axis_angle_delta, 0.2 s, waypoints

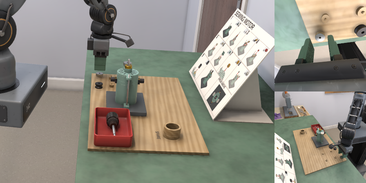R 336 322 854, 0 -1 -100, 13 -99 0, 36. Base. Camera 505 -1205 1409, -2 92 -39, 99 5 8

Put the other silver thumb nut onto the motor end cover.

position: 0.0 0.0 -2.0; rotation: 0.66 -0.51 -0.54 0.1
base: 0.0 0.0 0.0
